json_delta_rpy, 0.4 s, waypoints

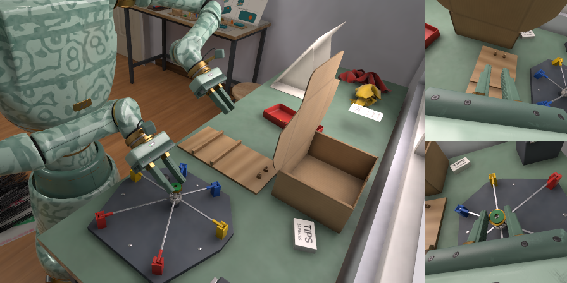R 539 -31 87, 82 -1 -57, 0 -100 1, 31. L 500 249 161, 82 0 -57, 1 -100 1, 20. Base. Camera 863 -413 596, -42 68 -60, 81 58 9

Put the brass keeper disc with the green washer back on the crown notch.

{"right": {"position": {"x": 0.0, "y": -0.6, "z": -12.1}, "grip": 0.26}, "left": {"position": {"x": -0.1, "y": -0.1, "z": 0.1}}, "base": {"forward": -0.1, "left": 0.2, "turn_left": 0.0}}
